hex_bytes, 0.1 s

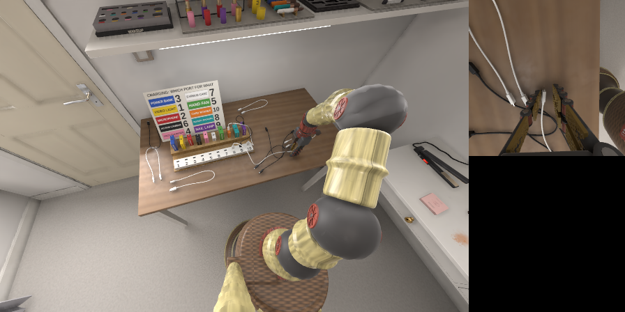R 356 804 507, 0 100 -1, 19 -1 -98, 27. Base. Camera 827, 0 86 51, 100 0 0

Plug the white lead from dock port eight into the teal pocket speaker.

7BF7EB8028007FF862CC5800800800
